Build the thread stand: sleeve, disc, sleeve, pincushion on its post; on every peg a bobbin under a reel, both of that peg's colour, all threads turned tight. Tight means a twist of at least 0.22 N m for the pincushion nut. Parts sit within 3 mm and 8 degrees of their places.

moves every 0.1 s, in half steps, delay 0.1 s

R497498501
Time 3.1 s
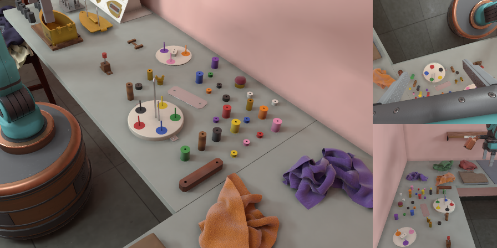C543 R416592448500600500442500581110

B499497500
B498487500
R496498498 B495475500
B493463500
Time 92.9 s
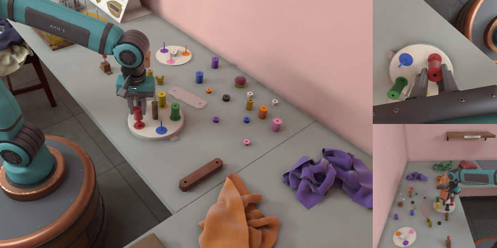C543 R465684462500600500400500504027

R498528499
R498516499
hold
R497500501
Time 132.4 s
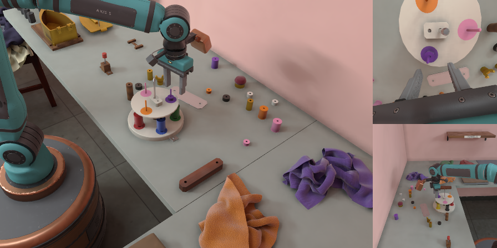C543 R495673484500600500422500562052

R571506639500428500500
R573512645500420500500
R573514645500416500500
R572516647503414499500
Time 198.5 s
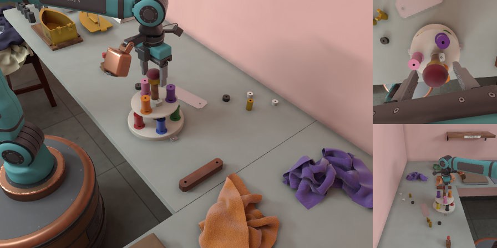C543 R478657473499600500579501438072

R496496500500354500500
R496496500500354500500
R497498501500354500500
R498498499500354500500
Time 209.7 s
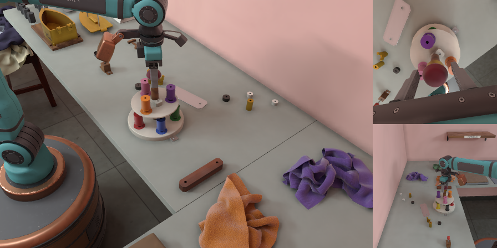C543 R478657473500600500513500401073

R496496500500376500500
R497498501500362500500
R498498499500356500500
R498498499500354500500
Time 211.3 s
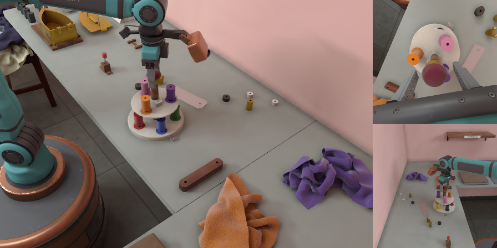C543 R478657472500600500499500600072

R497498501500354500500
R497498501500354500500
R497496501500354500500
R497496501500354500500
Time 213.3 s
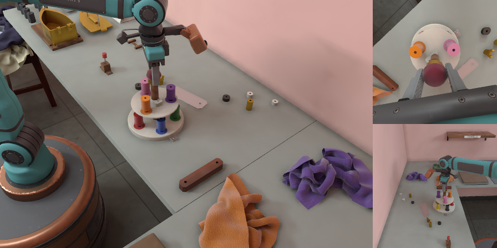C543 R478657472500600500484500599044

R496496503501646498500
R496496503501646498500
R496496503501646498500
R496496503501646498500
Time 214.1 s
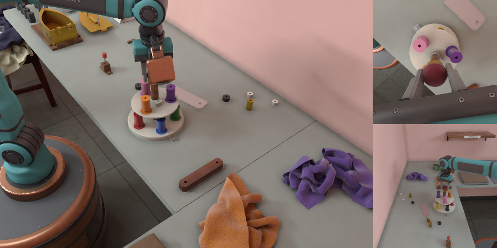C543 R478657472500600500599500510044

R497496501501646498500
R497496501501646498500
R497496501501646498500
R497496501498646499500
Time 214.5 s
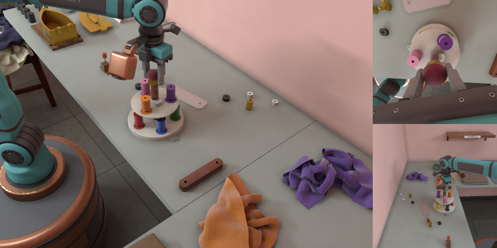C543 R478657472500600500576500435044

R497496501498618499500
R497496501498574499500
hold
hold
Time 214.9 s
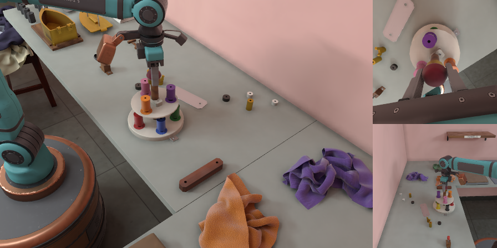C543 R478657472500600500518500402044

hold
hold
R497496501498500499528
R497496501498492499500
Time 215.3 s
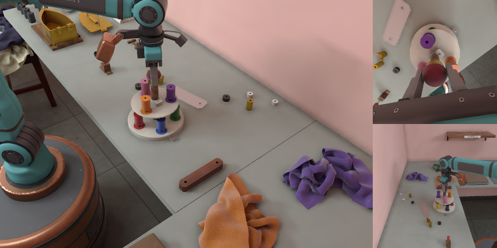C543 R478657472500600500513500401044

R497496501498456499500
R497498501500412500500
R497498501500378500500
R497498501500362500500
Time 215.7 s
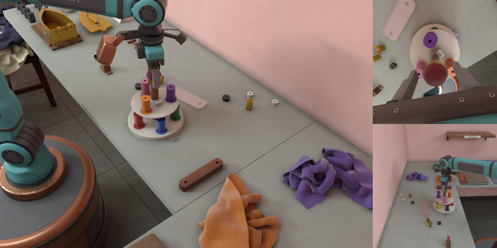C543 R478657473500600500532500405072

R497498501500356500500
R497498501498354499500
R498496499498354499500
R497496501498354499500
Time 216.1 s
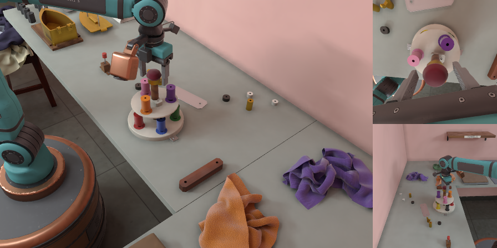C543 R478657473500600500589501455072

R497496501500354500500
R497498501500354500500
R498498499501354498500
R498498499501354498500
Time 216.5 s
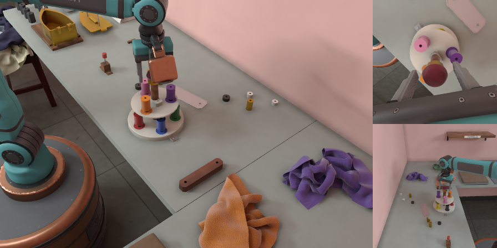C543 R478657473499600500594501534072

R496498500501354498500
R496498500500354500500
R497496501500354500500
R497496501500354500500
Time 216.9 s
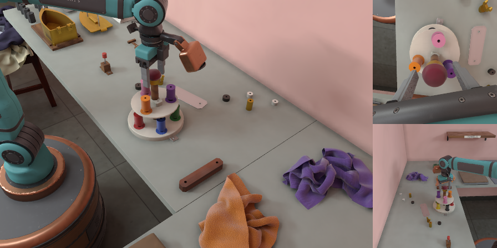C543 R478657473500600500539500592072

R497498501501354498500
R497498501501354498500
R498498499500356500500
R498498499500356500500
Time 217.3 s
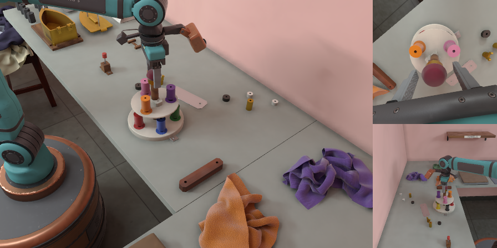C543 R478657473500600500460500592072

R498498499500354500500
R496496500500354500500
R496496500500354500500
R497498501499358502460
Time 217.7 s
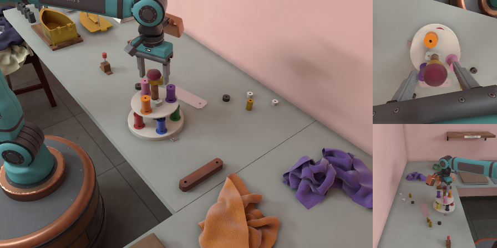C543 R478657472501600500406501534072

R497498501499390502460
R497498501499436502460
R497498501500508500460
R497498501502572501490
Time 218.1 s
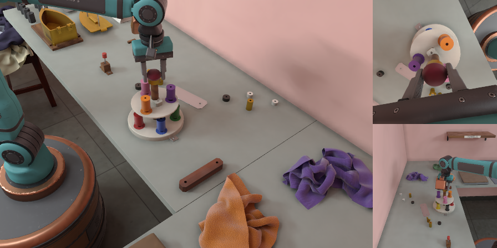C543 R478657473501600500405500470044

R497498501502616501490
R497498501502638501490
R497498501500644500500
R496498500500646500500
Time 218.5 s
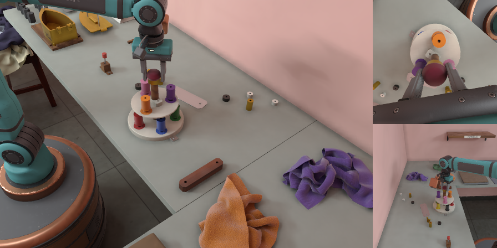C543 R478657473500600500402500519044

R496496500500646500500
R496496500500646500500
R496496500500646500500
R496496500501646498500
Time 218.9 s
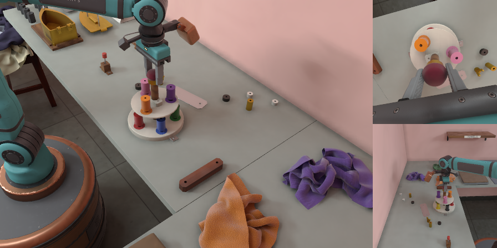C543 R478657472500600500446500584044

R496496500501646498500
R495496502501646498500
R495496502501646498500
R495496502501646498500
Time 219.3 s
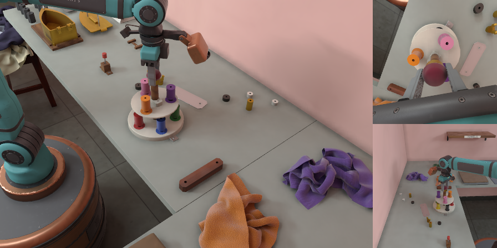C543 R478657472500600500524500597044

R496496503501646498500
R496496503501646498500
R496496503501646498500
R496496503501646498500
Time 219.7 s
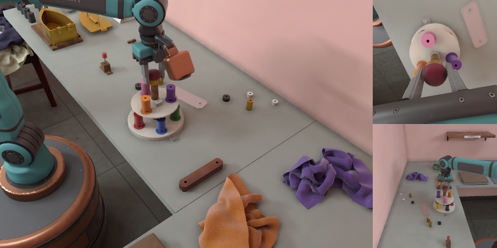C543 R478657472500600499587500549044

R496496503501646498500
R496496503501646498500
R496496503501646498500
R496496503501646498500
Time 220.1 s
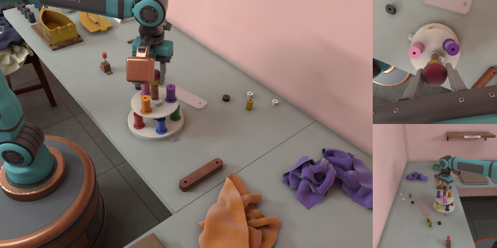C543 R478657472499600500595501470044

R496496503501646498500
R499496502499646497500
R499496502499618497500
R499496502498574499500
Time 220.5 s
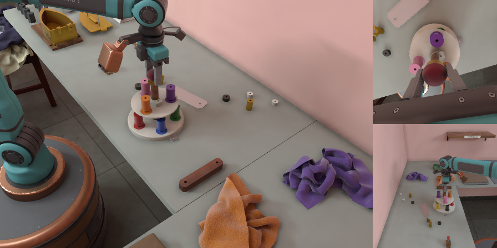C543 R478657472500600500544500410044

R499496502498536499500
hold
hold
hold
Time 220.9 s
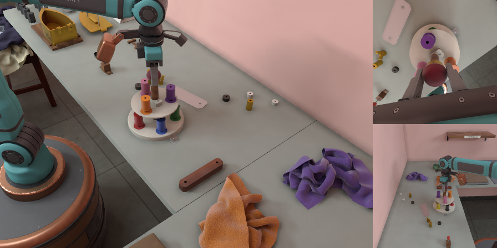C543 R478657472500600500514500401044

hold
R496494503500504500524
hold
R497494501
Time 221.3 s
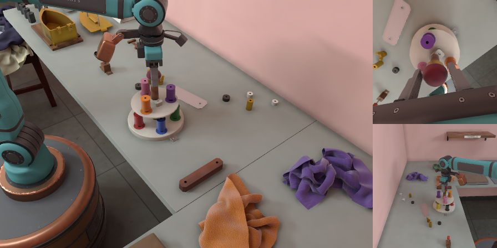C543 R478657473500600500513500401065

R498494499
R498486499
R496470500
R496442500
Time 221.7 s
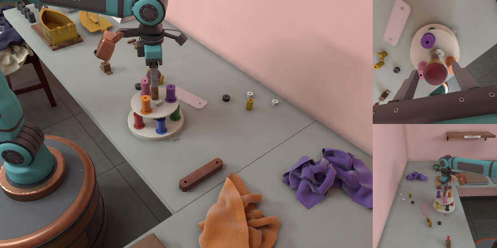C543 R478656473500600500512500401068

R494414499
R483392502
R469384504
R448398504
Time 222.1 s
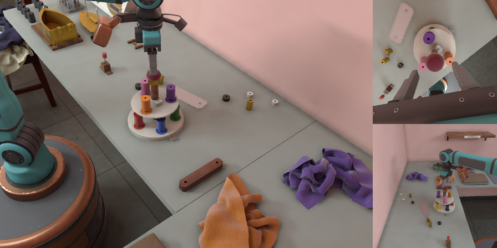C543 R477643473500600500512500401068

R434422506
R437450503
R451468503
R470484502
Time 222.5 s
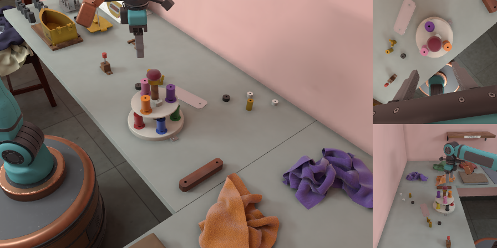C543 R468631473500600500512500401068

R486492501
hold
hold
hold
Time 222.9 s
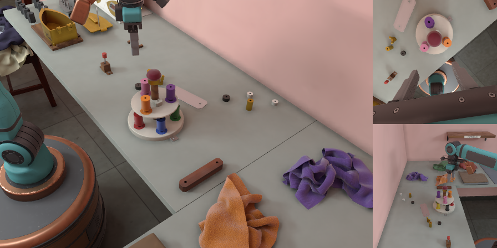C543 R465630473500600500512500401068

hold
hold
hold
hold
